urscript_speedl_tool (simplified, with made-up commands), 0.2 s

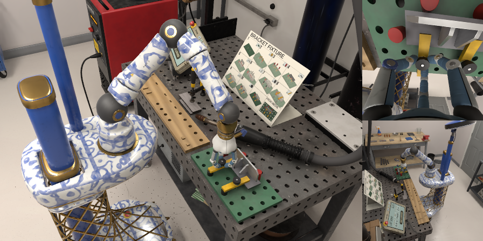R 162 967 847, -1 100 0, 5 0 -100, 21, tips 0 -19 146, 16 10 146, -12 12 145. Base. Camera 1031, 0 66 75, 100 0 0

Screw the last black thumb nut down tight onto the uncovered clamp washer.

speedl(in_tool([-0.001, 0.003, 0.000, 0.01, 0.00, -0.11]), a=5)
rq_move(222)
set_thumb([0.000, 0.000, 0.000])
set_index([0.000, 0.000, 0.000])
set_middle([0.000, 0.000, 0.000])
set_base([0.000, 0.000, 0.00])
